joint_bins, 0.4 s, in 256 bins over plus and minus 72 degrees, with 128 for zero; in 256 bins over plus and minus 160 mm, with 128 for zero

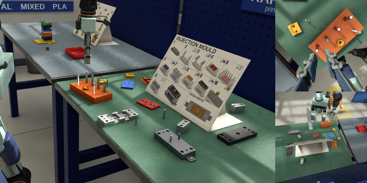R joints -34 24 1 112 -1 45 35, 391 251 150, -1 -1 -100, 0 -100 1, 23. Torso joints 431. Base. Camera 303 -1051 548, 23 89 -39, 97 -21 8

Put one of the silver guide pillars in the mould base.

126 133 128 127 128 124 130 43 128 128 128 128
